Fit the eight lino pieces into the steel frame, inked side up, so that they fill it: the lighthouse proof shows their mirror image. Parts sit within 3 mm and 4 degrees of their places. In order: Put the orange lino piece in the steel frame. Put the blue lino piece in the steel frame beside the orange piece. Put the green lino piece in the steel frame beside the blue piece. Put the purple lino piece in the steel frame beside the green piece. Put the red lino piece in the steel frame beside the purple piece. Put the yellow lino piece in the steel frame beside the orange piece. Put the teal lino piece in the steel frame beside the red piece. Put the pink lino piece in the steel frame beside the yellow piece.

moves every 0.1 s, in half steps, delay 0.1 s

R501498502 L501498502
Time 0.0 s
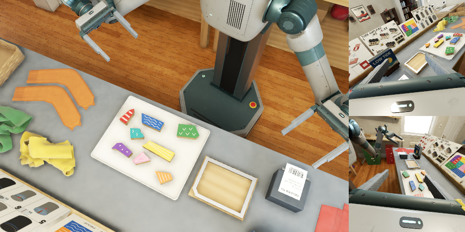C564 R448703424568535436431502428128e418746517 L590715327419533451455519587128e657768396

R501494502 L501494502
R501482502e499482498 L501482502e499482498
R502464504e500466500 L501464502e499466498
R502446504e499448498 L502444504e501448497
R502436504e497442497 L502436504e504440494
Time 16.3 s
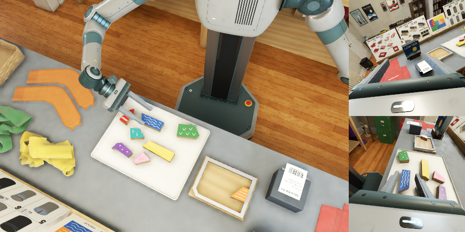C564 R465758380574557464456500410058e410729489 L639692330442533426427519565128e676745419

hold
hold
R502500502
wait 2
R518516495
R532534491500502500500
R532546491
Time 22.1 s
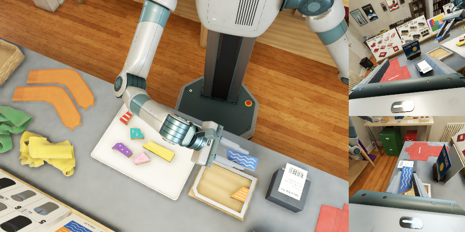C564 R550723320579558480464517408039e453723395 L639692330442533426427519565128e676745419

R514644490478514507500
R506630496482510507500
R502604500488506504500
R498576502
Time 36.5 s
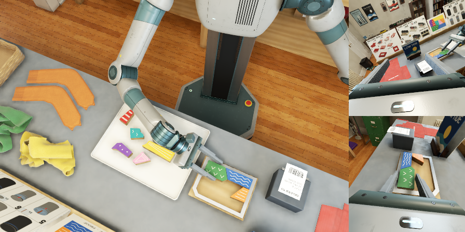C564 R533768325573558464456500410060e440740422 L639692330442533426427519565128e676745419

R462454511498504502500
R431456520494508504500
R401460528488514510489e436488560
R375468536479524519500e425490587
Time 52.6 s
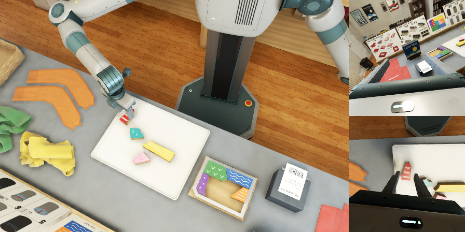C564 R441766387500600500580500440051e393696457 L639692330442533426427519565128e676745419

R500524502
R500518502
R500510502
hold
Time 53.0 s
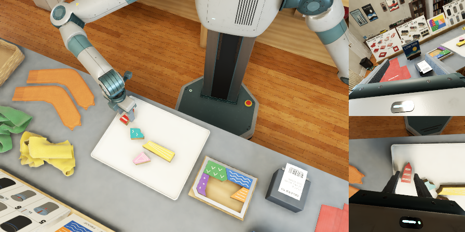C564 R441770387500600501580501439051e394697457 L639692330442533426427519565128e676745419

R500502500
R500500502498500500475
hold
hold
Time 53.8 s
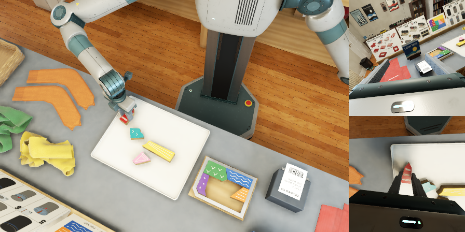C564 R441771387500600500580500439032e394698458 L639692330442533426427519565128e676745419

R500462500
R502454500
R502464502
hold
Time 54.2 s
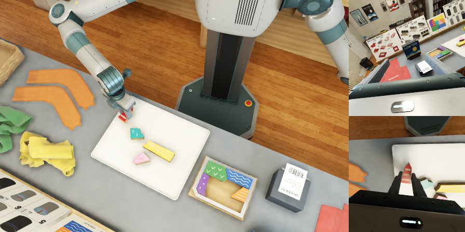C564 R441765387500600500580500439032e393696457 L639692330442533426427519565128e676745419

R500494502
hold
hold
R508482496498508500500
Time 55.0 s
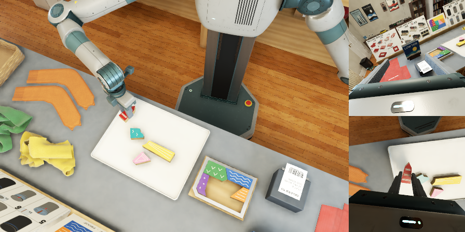C564 R444758384502600496571496430032e393694455 L639692330442533426427519565128e676745419

R552466454475552475500
R552472454475552469500
R552476456475550463500
R551480458477548459500
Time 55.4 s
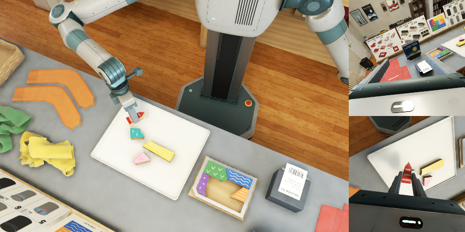C564 R454753376513597481545477414032e394696456 L639692330442533426427519565128e676745419

R551482458476546455500
R551484458480544451500
R551484458484540449500
R548486456488538446500
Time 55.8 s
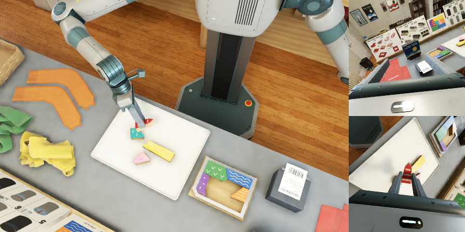C564 R462750368530588463511458410032e393698462 L639692330442533426427519565128e676745419

R548488456492538444500
R550490456498536444500
R550490456502534442500
R554490456510532444500
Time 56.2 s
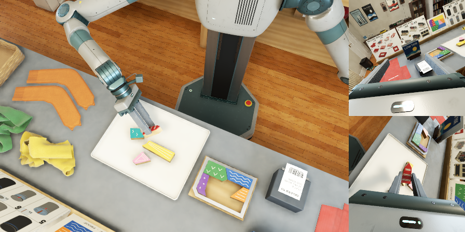C564 R471748360548573452476458413032e395704465 L639692330442533426427519565128e676745419

R554492452516532443500e523546477
R556492450524532447500
R558494450532532453500
R560494450541532461500
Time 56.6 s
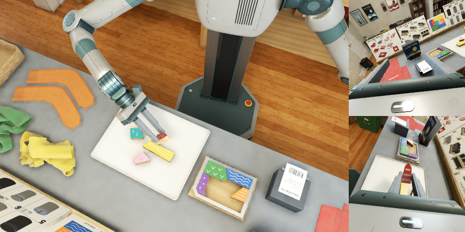C564 R480747351560561448449480417032e399711462 L639692330442533426427519565128e676745419

R560496450547532470500
R558498450551532480500
R558500452556532488500
R554500452556534496500
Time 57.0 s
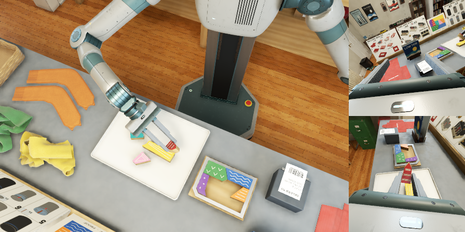C564 R491747342562564454433513427032e406718448 L639692330442533426427519565128e676745419

R552500454556536502500
R550502456554536508500
R551504458553538514500
R549504458551540518500
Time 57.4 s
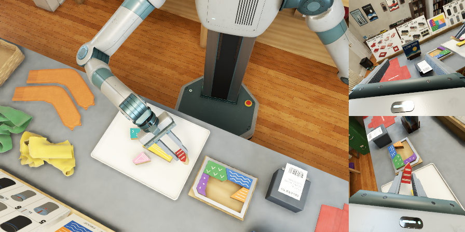C564 R500748334553578466419533451032e415718426 L639692330442533426427519565128e676745419

R549504458549542522500
R549506458545544524500
R551510458541544529500
R551512458537548531500
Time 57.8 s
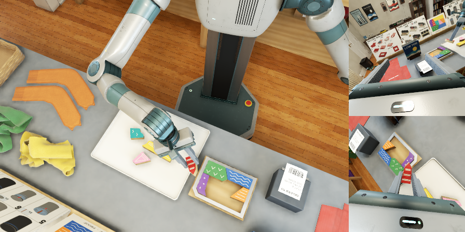C564 R509749326535592481407532483032e430712404 L639692330442533425427519565128e676745419

R550514456533550531500
R550516454529552531500
R550522454523552529500
R549526458517550525500
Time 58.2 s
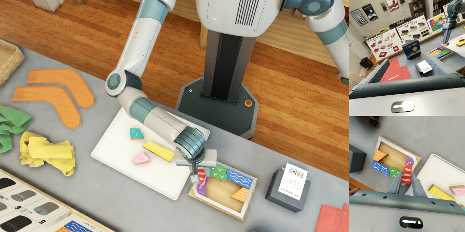C564 R518752318514599494403515517032e451705386 L639692330442533426427519565128e676745419

R543530464511544520500
R531532475506532514500
R519532483502522508500
R510522492
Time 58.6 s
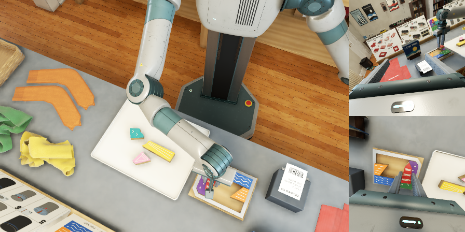C564 R525758312501600500409501541032e470701377 L639692330442533426427519565128e676745419

hold
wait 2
R498498502
R498500502
R498502502
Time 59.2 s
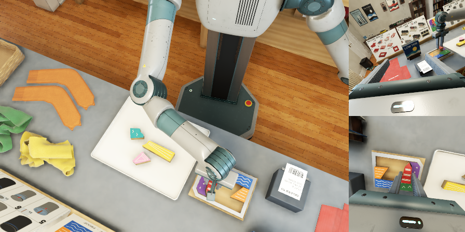C564 R526760311500600499410500544032e473702377 L639692330442533426427519565128e676745419

R498504504
R498508504
R498512504
R498514502
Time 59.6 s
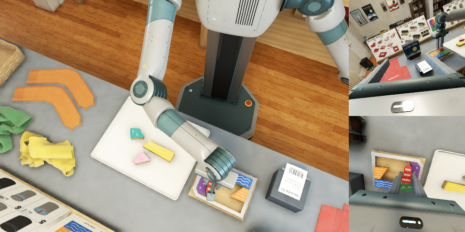C564 R526761311500600499410500544032e473703377 L639692330442533426427519565128e676745419

R498514502
R500512504
R500512508
R498510508
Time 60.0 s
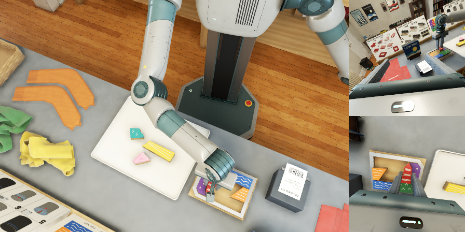C564 R526764311500600500410500544032e473704378 L639692330442533426427519565128e676745419

R498510506
R498510504
R498512502
R498508502
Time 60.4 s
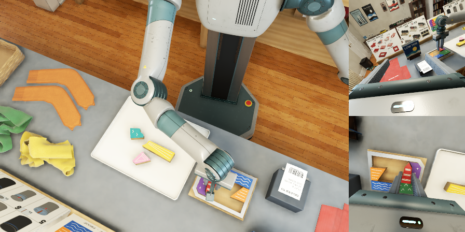C564 R526766311500600499410500544032e473705378 L639692330442533426427519565128e676745419

R496504502
R496500504
R494500504500502500500
hold
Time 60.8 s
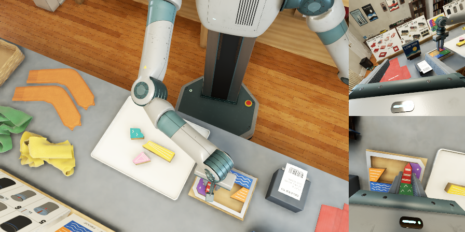C564 R526768311500600499410500544032e473706378 L639692330442533426427519565128e676745419

hold
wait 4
R496498504
hold
hold
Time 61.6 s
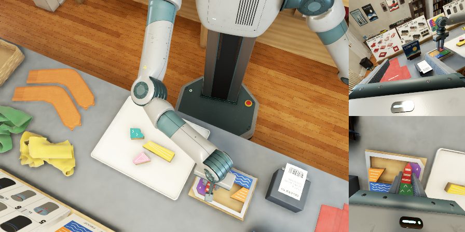C564 R526768312500600500411500545032e472706379 L639692330442533426427519565128e676745419

hold
R496498502500500500514
R496498502500500500507
hold
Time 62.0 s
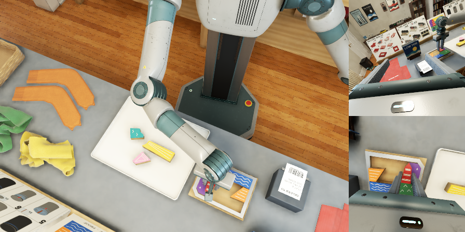C564 R525768312500600500411500545040e472706379 L639692330442533426427519565128e676745419

hold
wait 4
R502498504
hold
hold
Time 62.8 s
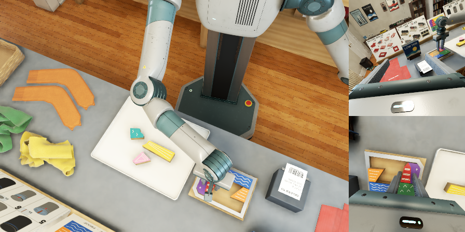C564 R525768312500600500411500545039e472706379 L639692330442533426427519565128e676745419

hold
R498498502
hold
R498496502
R498482502
R498466504
R490454508498494494500
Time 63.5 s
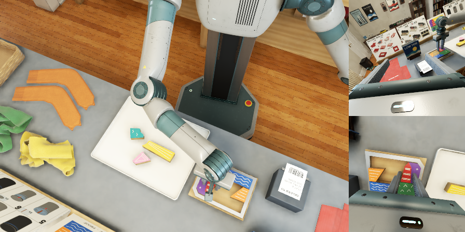C564 R525767312500600500411500545039e472706379 L639692330442533426427519565128e676745419

R483454515494486488500
R469460521487476478500
R463466529483470469516
R457472532475468461500
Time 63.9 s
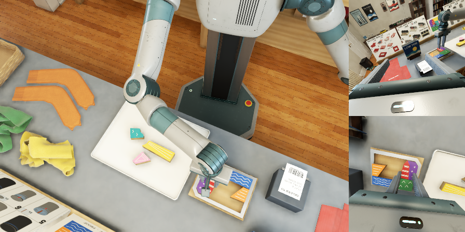C564 R523760313506600496408507538039e464705380 L639692330442533426427519565128e676745419

R459478533470468457500
R459482531464468455500
R461484531460470455500
R459486531458472457500
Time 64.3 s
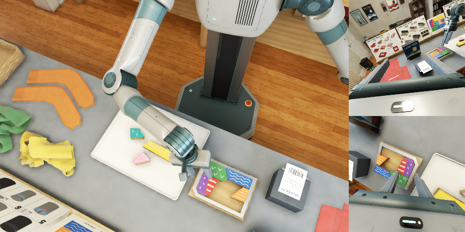C564 R516756318531594483407534516055e443712394 L639692330442533426427519565128e676745419

R459488531455472460500
R457490532451474464500
R455490534447474468500
R449490538445474476500
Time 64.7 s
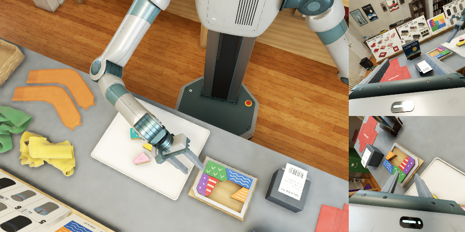C564 R509754323556576468418556489055e427722415 L639692330442533426427519565128e676745419

R441492542444474488500
R434496546446472506500
R430498553449470520500
R426502557453468530500
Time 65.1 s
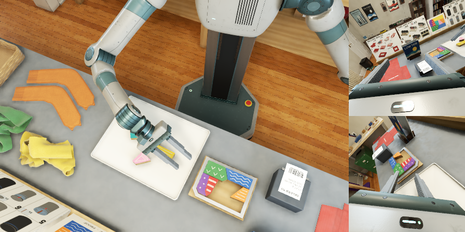C564 R500753330568559456427554458055e417728436 L639692330442533426427519565128e676745419

R422506559455464532500
R420512561457460530500
R418518561461456527500
R424524555467458521500
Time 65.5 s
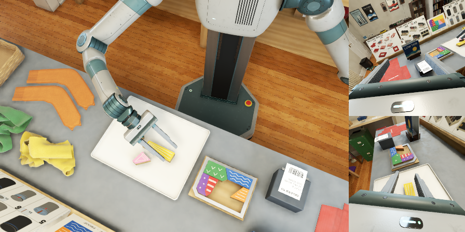C564 R486754340567558454431525432055e409724449 L639692330442533426427519565128e676745419

R436530548473462517500
R453534536478472511500
R469532525484482509500
R484522513
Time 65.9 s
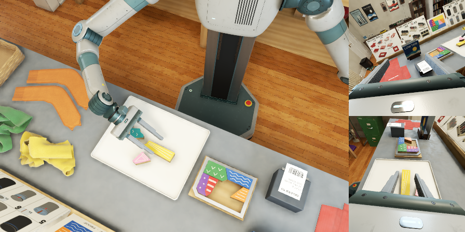C564 R474759348571558459447504415055e405721458 L639692330442533426427519565128e676745419

R494510506
hold
hold
hold
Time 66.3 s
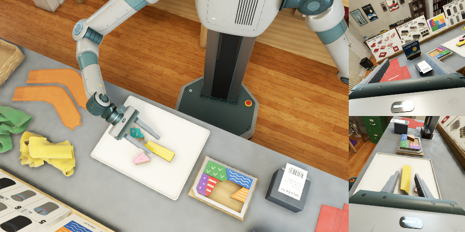C564 R472762350571558459450500413055e405722460 L639692330442533426427519565128e676745419

R512508496500498500500
R520518491
R522526489
R512528494
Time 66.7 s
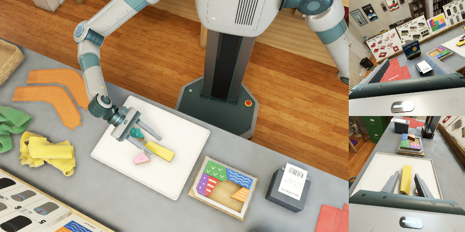C564 R475764349571557460451500413055e406723459 L639692330442533426427519565128e676745419

R504528500
R502528504
R500520504
hold
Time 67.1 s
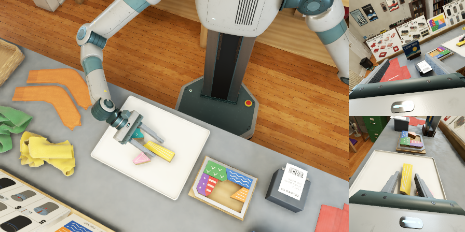C564 R476769348571557460451500413055e408725458 L639692330442533426427519565128e676745419

hold
hold
R500498502500500500472
hold
